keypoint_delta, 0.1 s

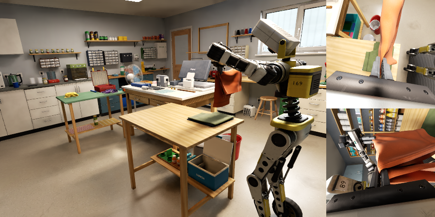R 582 144 1565, -50 20 -84, -7 96 27, 4. L 418 148 1439, 24 85 46, 58 26 -77, 6. Base. Camera 549, -1 27 96, 100 5 0

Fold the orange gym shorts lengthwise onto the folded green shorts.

R500500500500503501501495498 L500500500497499503503501497 B507501541
